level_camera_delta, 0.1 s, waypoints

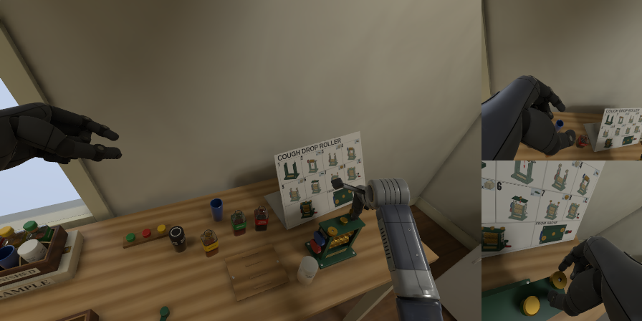R 367 577 453, 0 100 0, 42 0 91, 21, tips 15 22 124, 15 72 126, 6 43 74, -10 40 65, -21 39 59. L -191 181 266, 72 57 38, 47 0 -88, 19, tips 15 -23 124, 15 -70 126, 6 -44 74, -10 -40 66, -21 -39 59. Base. Camera 753, 0 63 78, 100 0 0

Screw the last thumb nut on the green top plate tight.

R501502500500500500501t500500500i500499500m500500500r500500500l500500500 L500500499500501499501t500500501i500500500m500500500r500500499l500500500 B500500500
